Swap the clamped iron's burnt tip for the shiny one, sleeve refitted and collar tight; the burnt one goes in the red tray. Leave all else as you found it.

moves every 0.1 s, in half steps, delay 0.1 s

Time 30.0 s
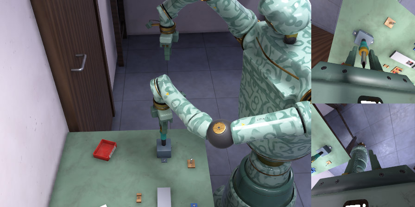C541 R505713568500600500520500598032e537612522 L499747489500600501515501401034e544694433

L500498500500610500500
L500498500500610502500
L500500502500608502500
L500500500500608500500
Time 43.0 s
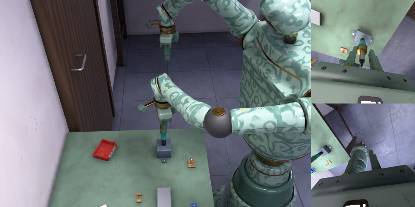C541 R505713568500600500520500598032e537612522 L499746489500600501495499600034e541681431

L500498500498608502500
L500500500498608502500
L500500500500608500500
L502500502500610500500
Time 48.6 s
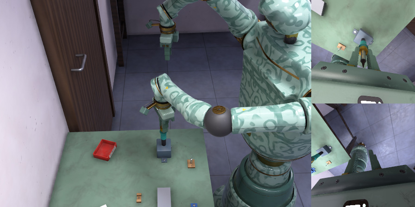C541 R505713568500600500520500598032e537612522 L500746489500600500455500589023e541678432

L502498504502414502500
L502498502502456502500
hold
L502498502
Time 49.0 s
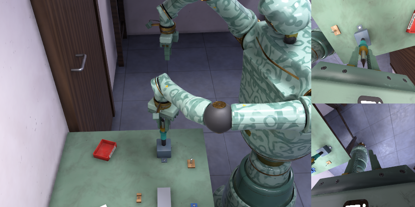C541 R505713568500600500520500598032e537612522 L499746489500600500414500551023e541675432

hold
L502498502500500500510
L502498502500500500507
hold
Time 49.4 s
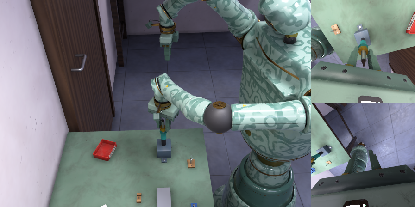C541 R505713568500600500520500598032e537612522 L500746489500600500413499550033e541675432

hold
L500494498
L500488498
L502482500
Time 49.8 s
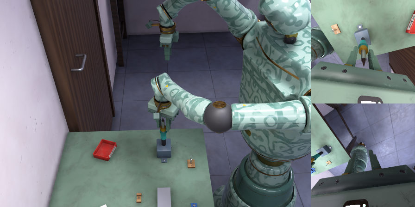C541 R505713568500600500520500598032e537612522 L500745489500600500413499550030e541675432

L502480500
L500484500
L500490500
hold
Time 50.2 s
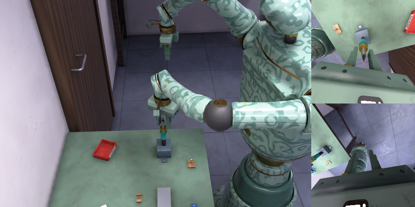C541 R505713568500600500520500598032e537612522 L500742489500600500413499550030e541672431

hold
L502500500500500500470
hold
hold
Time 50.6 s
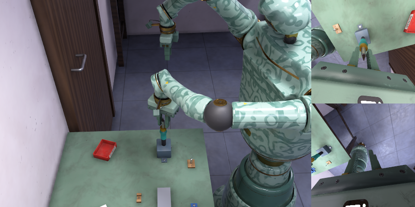C541 R505713568500600500520500598032e537612522 L500741489500600500413499550011e541672432

hold
L500494500
L500484500
L500472500
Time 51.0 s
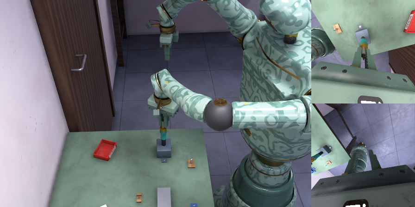C541 R505713568500600500520500598032e537612522 L500741489500600500413499550011e541672431

L502464498
L502456500
L502448500
L502434500
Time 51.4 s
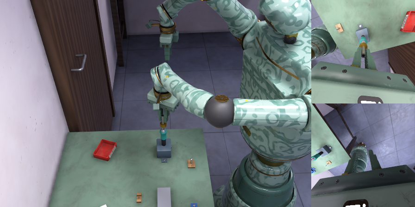C541 R505713568500600500520500598032e537612522 L500733489499600500414499550011e541668431

L502414498
L507416478
L517440445500500498500
L522468415
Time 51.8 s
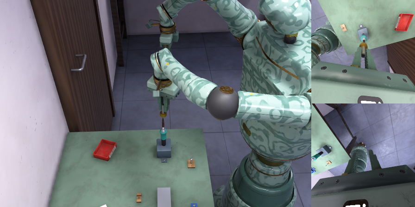C541 R505713568500600500520500598032e537612522 L500717487499600500414499550011e542658429

L527490401
L529500397
L529504397
L529504395
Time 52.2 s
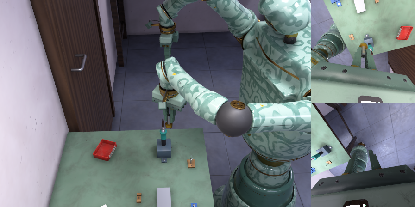C541 R505713568500600500520500598032e537612522 L506714466499600501414499550011e545654409

L529504395
L529504395
L527506397
L527506397
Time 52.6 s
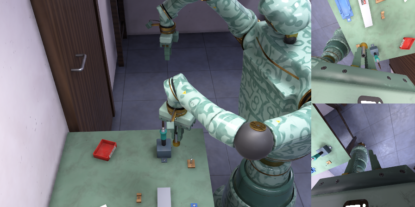C541 R505713568500600500520500598032e537612522 L512715445499600501414499550011e554654389

L529504395
L529504399
L527504407
L520502427
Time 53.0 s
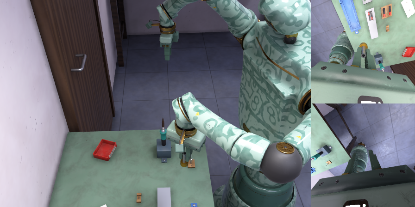C541 R505713568500600500520500598032e537612522 L517716424500600501414499550011e566655374

L512502451
L507500474
L504500490
hold
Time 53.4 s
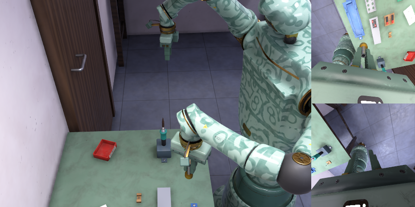C541 R505713568500600500520500598032e537612522 L520716415500600500413500550011e573657367

hold
hold
R506498504500500498500
R515498515502502494500
R531498530504506490500
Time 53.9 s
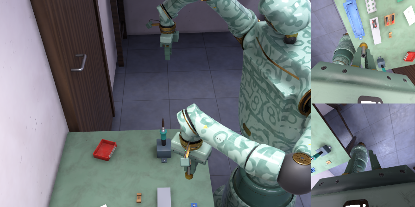C541 R506712569501600500520500598032e537612522 L520716415500600500413500550011e573657367

R548494546507508484500e482516497
R565488557507510480500e476524493 Le500508498
R581478564509514476500e472530493
R593468563509518472500e470534493
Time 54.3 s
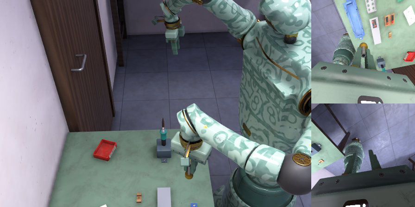C541 R517711579512599504526493596032e534615521 L520716415500600500414500550011e573657367

R607456561512524469500e466540490
R614444554512528469500e464546490
R616430542512530469500e465550488
R615420524513534471500e465556488
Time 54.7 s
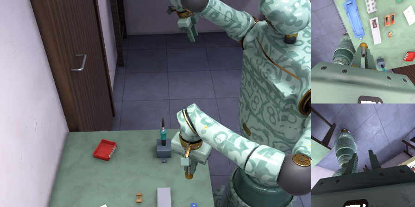C541 R538701591533594507540479589032e528622520 L520716415500600500413500550011e573657367

R608412505515538473500e467558486
R597408487515538477500e469560486
R584412470517538481500e471564487
R568418455519538487500e477560487
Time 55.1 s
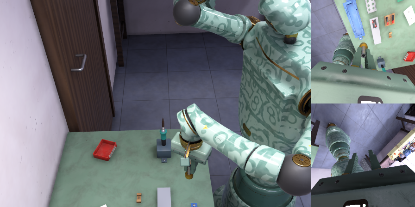C541 R560683591550586505556463574032e521633517 L520716415500600500413500550011e573658367

R553426445518538491500e479560487
R541438440520536495500e483558489
R529450441520530499500e485556489
R519462443520526503500e487554489
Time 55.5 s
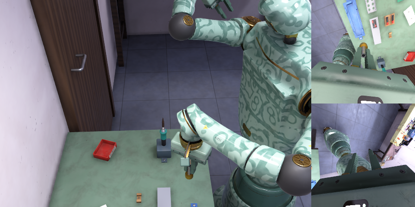C541 R570669580555584504571451551032e517645514 L520716415500600500413500550011e573658367

R511472446518522505500e488550493
R506480454516518505500e492542494
R502488464514514505500e494534498
R501492474510510504500e498520498
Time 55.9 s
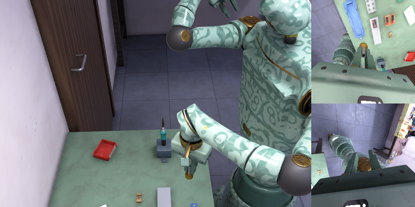C541 R572663571553585507578448535032e515655512 L520717415500600500413500550011e573658367

R503496484506506502500e500512498
R502496492502504500500e500504502
hold
R500500500
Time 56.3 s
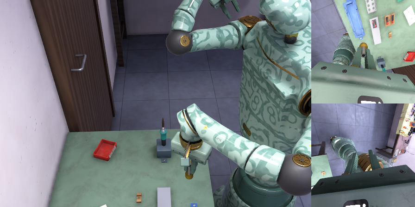C541 R572662566551585509581448528032e515658511 L520716415500600500413500550011e573657367

hold
hold
R505490488502508496500e493512512
R505480474502520490500e489522515
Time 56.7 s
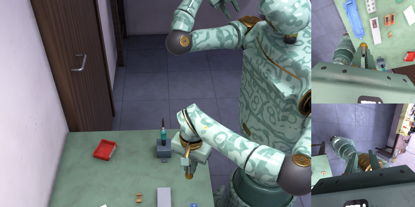C541 R572662566552585509581448528032e515659511 L520716415500600500413500550011e573658367

R508464452505536480500e491526512
R511452432507550472500
R514442419508560466500
R512438414508564464500
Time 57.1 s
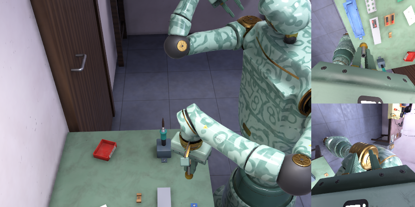C541 R574655557563578499577437507032e513664513 L520716415500600500413500550011e573657367

R508440412508564464500e489516529
R504444412508564464500e486520535
R498454412508564464500e484528545
R492464412508564466500e484532549
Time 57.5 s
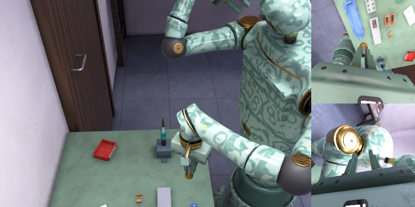C541 R575642537574559469551420468032e511668519 L520716415500600500413500550011e573657367

R482480413507558472500e488536541
R476494415507544482500
R464516408506518504500
R453538404507492524500
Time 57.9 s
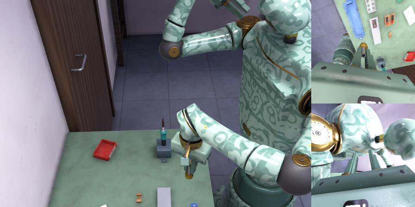C541 R571639519568550447523416450032e508675527 L520716415500600500413500550011e573657367

R442558407508480534500
R436572413508478536500
R432580417508480536500
R432582421508480534500
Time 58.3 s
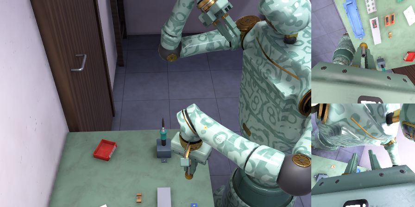C541 R559652499561568460548428450032e508682536 L520716415500600500413500550011e573657367

R430584424508480534500e496480536
R423586428508478536500
R419586442508478536500
R414588456508474538500
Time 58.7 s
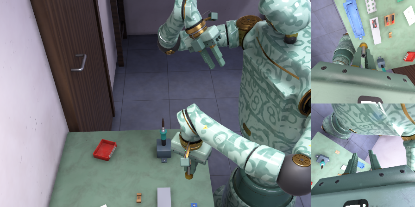C541 R544669484548584474571445455032e507678544 L520716415500600500413500550011e573657367

R417584474502454536500
R420578490496432532500
R420576504492420532500
R419574516492418532500e501476518
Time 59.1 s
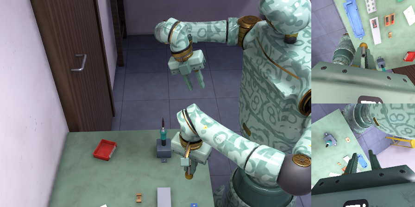C541 R527687479534593489593465487032e506670549 L520716415500600500413500550011e573657367

R417572528495418530500e503480524
R414572534495418530500
R414570536495418530500
R418572534495422530500
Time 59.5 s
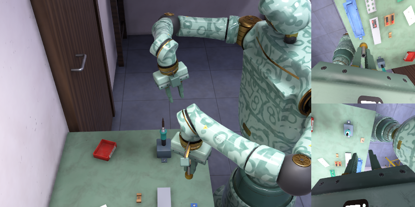C541 R510702484517599499589485543032e507665554 L520716415500600500413500550011e573657367

R433570527497434526500
R455566518497452518500
R475562511498474510500
R490560506
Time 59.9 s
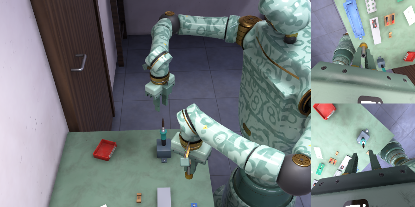C541 R497717489501600500564499576032e508667560 L520716415500600500413500550011e573657367

R498550502
R500536500500500500500
R502518498
hold
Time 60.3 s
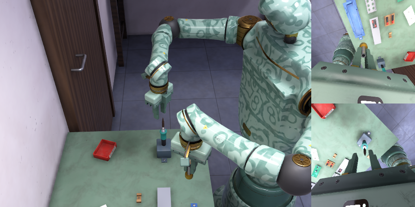C541 R496727490500600500563500577032e508672561 L520716415500600500413500550011e573657367

hold
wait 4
R502498502
hold
hold
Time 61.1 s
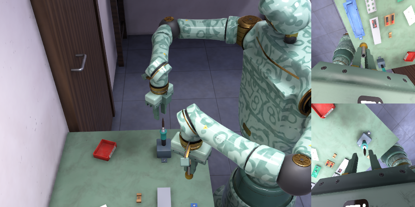C541 R496727490500600500563500577032e508673561 L520716415500600500413500550011e573657367

hold
R502508498500500500497e500514498
R506522498
R508536498500500500495
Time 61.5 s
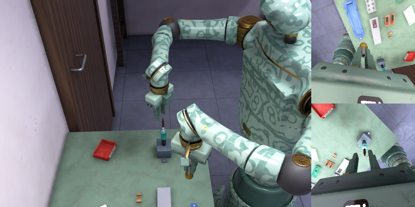C541 R496728489500600500563500577029e508674561 L520716415500600500413500550011e573657367

R510542498
R510538498
R508528498
R504516500
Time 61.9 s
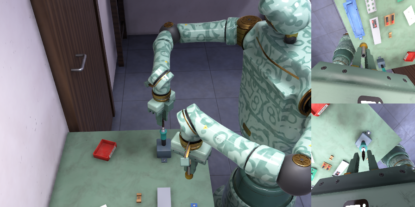C541 R498736489500600500564500577024e508679561 L520716415500600500413500550011e573657367

hold
hold
R502498500500500500476
hold
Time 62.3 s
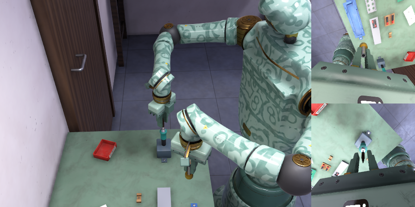C541 R498737489500600500563500577024e508680561 L520716415500600500413500550011e573657367

hold
hold
R500498502
R500488502
R500478502
